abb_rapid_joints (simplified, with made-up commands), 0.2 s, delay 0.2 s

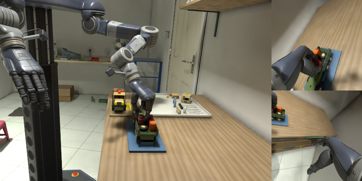R joints 79 41 -65 128 41 -98 17, 400 -288 202, 0 0 -100, 100 0 0, 96, tips 15 -12 123, 21 106 124, 4 106 125, -13 107 122, -28 104 102. L joints 21 80 -108 90 39 -67 90, 537 44 93, 2 0 -100, -100 -5 -2, 9, tips 15 -30 124, 15 -62 125, 7 -45 63, -10 -43 56, -22 -41 51. Torso joints 629. Base. Camera 928 -538 387, -57 78 -27, 80 60 6
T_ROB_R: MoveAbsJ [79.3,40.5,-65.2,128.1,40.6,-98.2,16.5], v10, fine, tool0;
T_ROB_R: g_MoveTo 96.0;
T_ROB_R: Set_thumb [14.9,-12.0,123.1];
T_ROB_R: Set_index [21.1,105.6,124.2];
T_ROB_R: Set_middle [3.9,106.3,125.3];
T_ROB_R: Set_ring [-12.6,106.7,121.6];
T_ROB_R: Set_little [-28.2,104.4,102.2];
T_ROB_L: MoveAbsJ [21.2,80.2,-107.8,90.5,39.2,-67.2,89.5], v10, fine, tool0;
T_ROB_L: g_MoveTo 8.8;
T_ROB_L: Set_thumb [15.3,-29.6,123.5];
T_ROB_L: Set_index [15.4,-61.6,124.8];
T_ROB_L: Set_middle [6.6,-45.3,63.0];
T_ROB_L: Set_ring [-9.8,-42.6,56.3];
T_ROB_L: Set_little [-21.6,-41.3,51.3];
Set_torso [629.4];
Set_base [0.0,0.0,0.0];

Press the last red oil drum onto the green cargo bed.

T_ROB_R: MoveAbsJ [79.4,40.5,-65.1,128.3,40.7,-98.3,16.5], v10, fine, tool0;
T_ROB_L: MoveAbsJ [21.1,80.1,-107.8,90.5,39.2,-67.3,89.5], v10, fine, tool0;
T_ROB_L: g_MoveTo 4.9;
T_ROB_L: Set_thumb [15.5,-28.6,123.6];
T_ROB_L: Set_index [15.7,-62.8,124.9];
T_ROB_L: Set_middle [6.6,-45.0,63.1];
T_ROB_L: Set_ring [-9.9,-42.9,56.2];
T_ROB_L: Set_little [-21.3,-41.3,51.4];
